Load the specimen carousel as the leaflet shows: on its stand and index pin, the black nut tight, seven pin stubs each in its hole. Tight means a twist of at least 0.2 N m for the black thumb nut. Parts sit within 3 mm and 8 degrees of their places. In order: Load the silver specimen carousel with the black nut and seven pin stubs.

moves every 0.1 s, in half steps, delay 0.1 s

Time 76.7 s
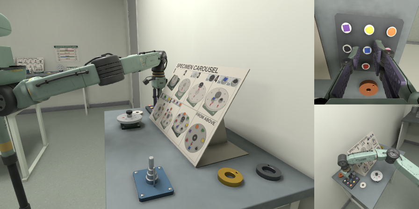C517 R503566481500600500464499593027e459513403

R500504502
hold
R500500500500500500483
hold
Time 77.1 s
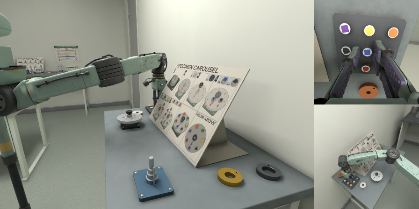C517 R503568482500600501464499593027e459514402

hold
hold
hold
hold
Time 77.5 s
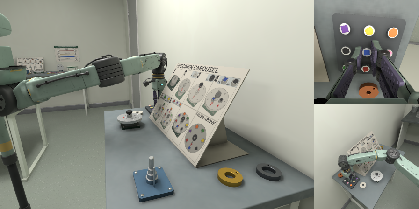C517 R503568481500600501464499593016e459514402

hold
hold
R500490500
R500474500
R496448494
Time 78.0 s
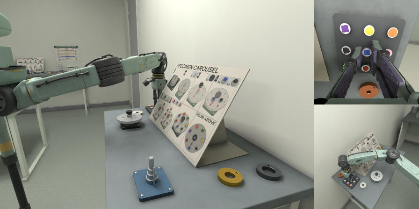C517 R503566481500600500464499593016e459514402

R487424487e489458491
R472420466e488452467
R454436445500496500500e486458435
R441462424e486472407
